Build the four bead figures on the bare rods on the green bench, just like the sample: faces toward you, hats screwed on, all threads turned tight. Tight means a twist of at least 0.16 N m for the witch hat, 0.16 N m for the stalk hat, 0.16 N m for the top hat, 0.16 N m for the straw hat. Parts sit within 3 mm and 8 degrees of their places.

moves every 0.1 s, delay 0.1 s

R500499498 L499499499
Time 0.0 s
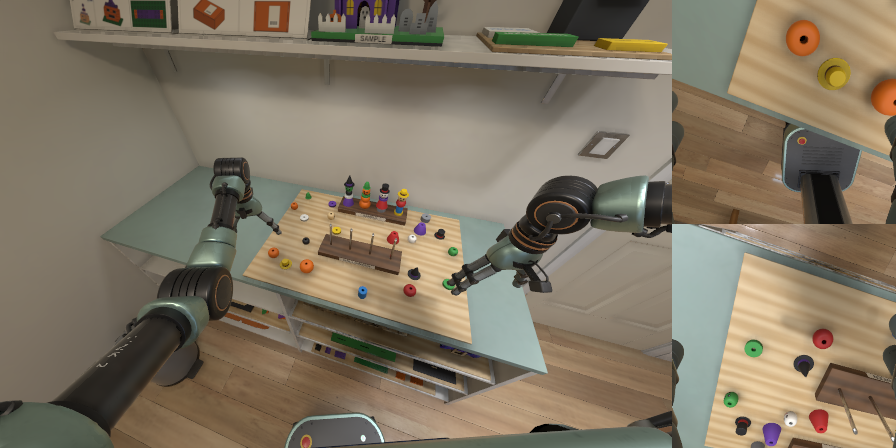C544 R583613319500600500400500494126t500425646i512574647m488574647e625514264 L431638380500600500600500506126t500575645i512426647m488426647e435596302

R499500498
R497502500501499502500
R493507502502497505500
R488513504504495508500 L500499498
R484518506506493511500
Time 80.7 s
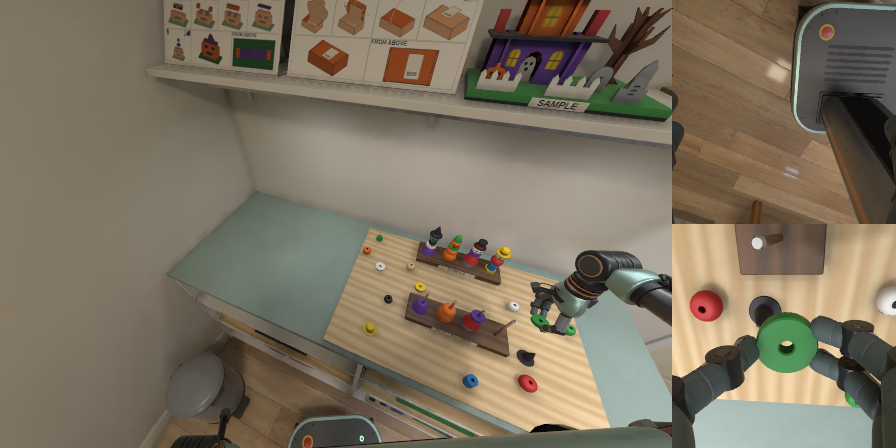C544 R641659319500600491532509594030t500477645i512524646m488523646e634578248 L436702248500600500600500505126t500575645i512426647m488426647e437609176

R446497516507485501500
R444500515505485501500
R444501515502486501500
R446500515500486500500
R446500515500486500500
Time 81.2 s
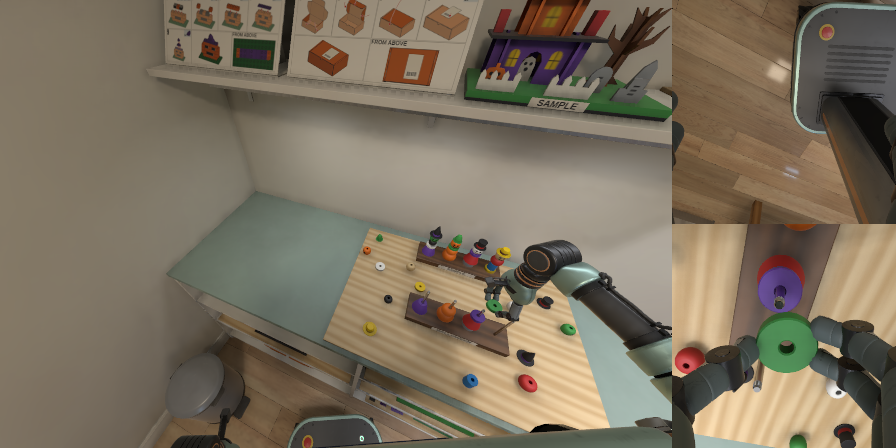C544 R612658328500600500505500600030t500477645i512524646m488523646e625597250 L436702248500600500600500505126t500575645i512426647m488426647e437609177

R453500513500488500500
R465500509500491500500
R481499504
hold
R500500499
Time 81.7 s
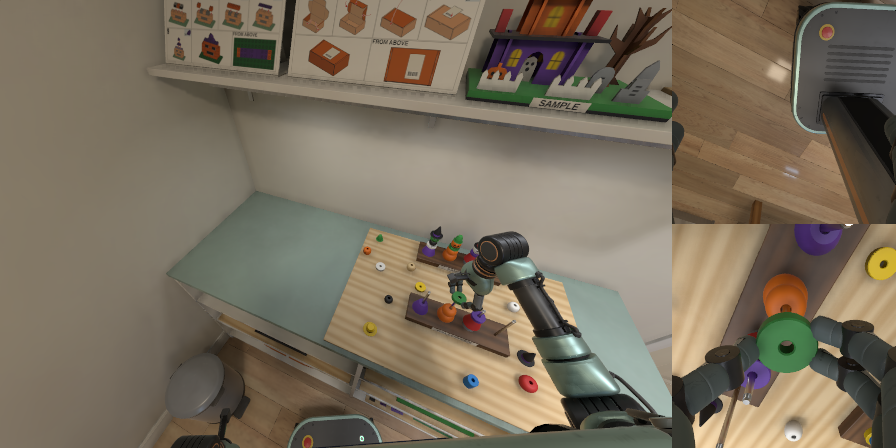C544 R592658333500600500486500599030t500477645i512524646m488523646e605617257 L436702248500600500600500505126t500575645i512426647m488426647e438609176

hold
hold
R500503500
R500507500
R499509499
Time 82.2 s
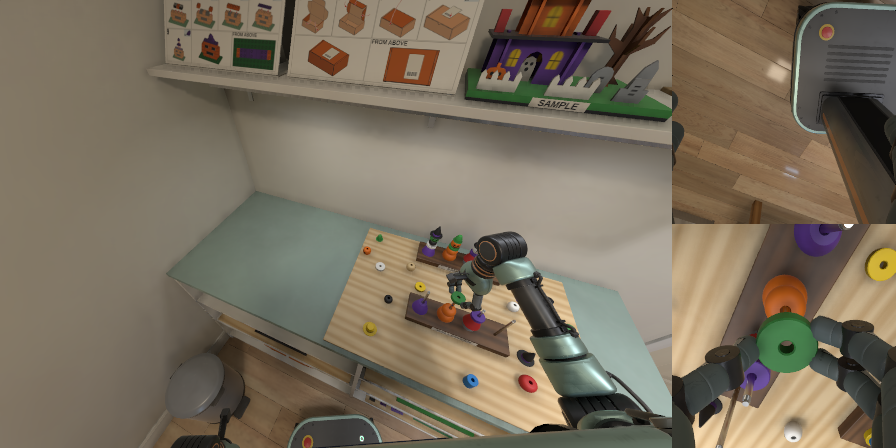C544 R592658334500600500486500599030t500477645i512524646m488523646e604617257 L436702248500600500600500505126t500575645i512426647m488426647e438609176

R499508499
R500508499500499500500
R500510499
R499521499
R499528500
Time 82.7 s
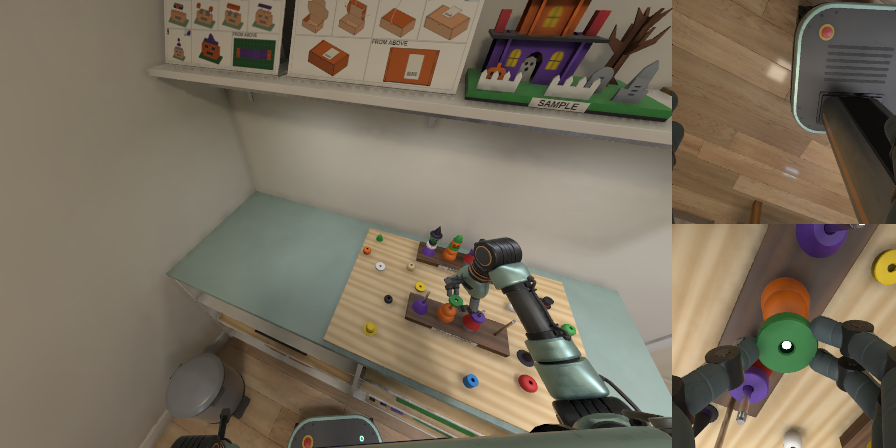C544 R592664334500600500485500599030t500477645i512524646m488523646e602619256 L436702248500600500600500505126t500575645i512426647m488426647e438609176

R500523499
R500513499
hold
R499501499
R499499500
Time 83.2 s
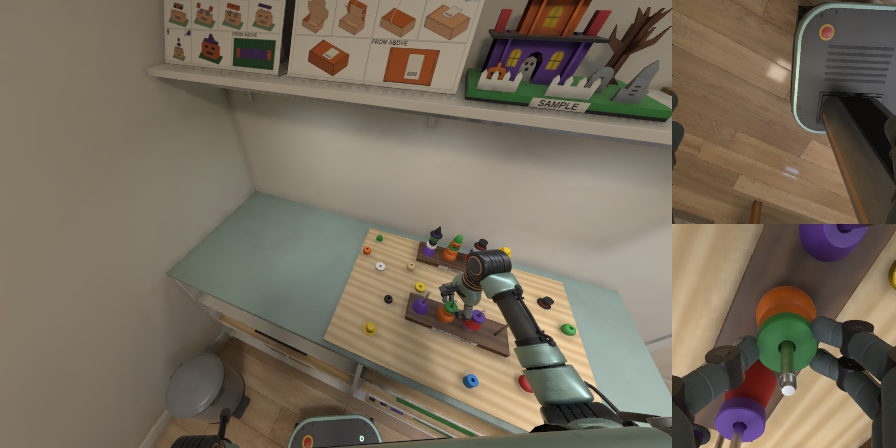C544 R592674333500600500485500599030t500477645i512524646m488523646e598622255 L436702248500600500600500505126t500575645i512426647m488426647e438609176

hold
Rt500511497i500490498m500492498
Rt500504499i500497499m500497499
R500498499t500499500i500501500m500501500
Rt500498500i500502500m500502500
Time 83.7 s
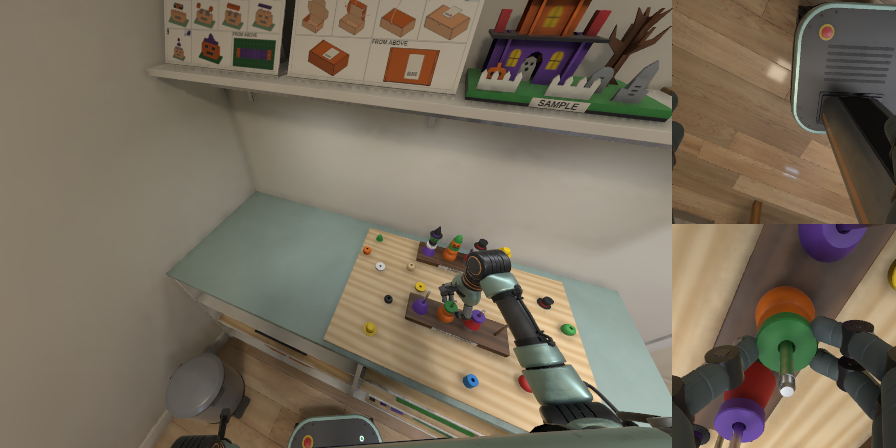C544 R592674334500600500485500599031t500476645i512524646m488524646e598622255 L436702248500600500600500505126t500575645i512426647m488426647e438609176

R501496500500501500500t500497500i500503500m500503500
R506489506500505500500t500496500i500504500m500504500
R515483513500511500500t500489500i500511500m500511500
R530483521500520500500t500490500i500509500
R544487526500529500500
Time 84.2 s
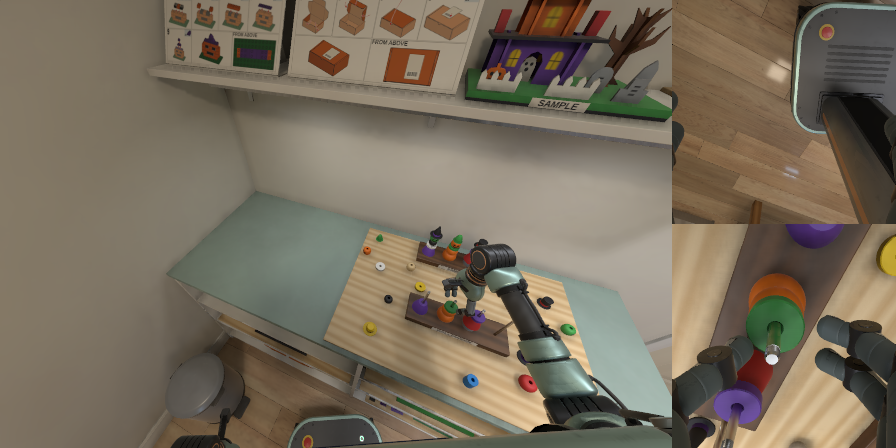C544 R595670337500600500494500600043t500470645i512530647m488530646e601620258 L436702248500600500600500505126t500575645i512426647m488426647e438609177

R554494520500533500500
R558499511500533500500
R549502503501527499500t500499500
R537502499501521499500
R519501498501511499500
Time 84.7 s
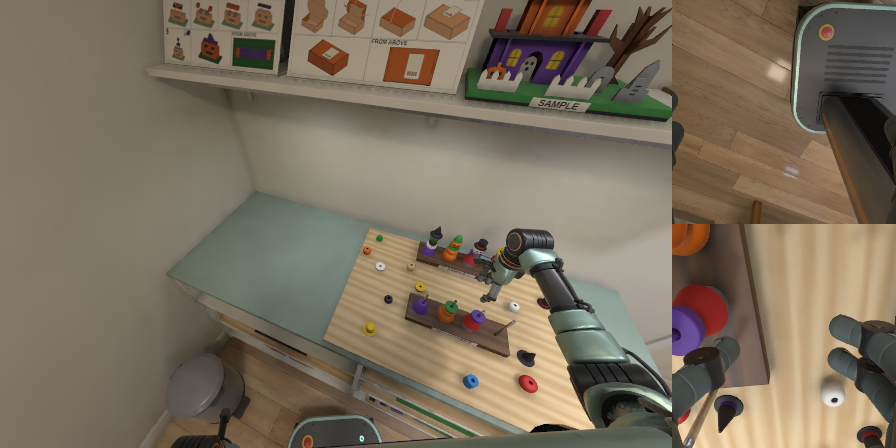C544 R622667345499600500547501588057t500463645i512536647m488536646e610609267 L436702248500600500600500505126t500575645i512426647m488426647e437609176

R506499499
R499499499500500500500
hold
hold
hold
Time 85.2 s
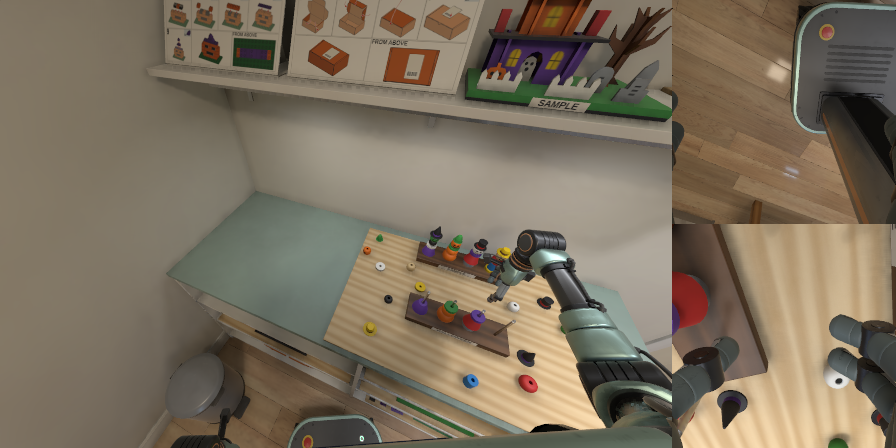C544 R627668345500600500555500583057t500462645i512536647m488536646e612608267 L436702248500600500600500505126t500575645i512426647m488426647e438609176

hold
hold
R499499499
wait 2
R499499499 B501503505
B504510518
B507521536
B510531551
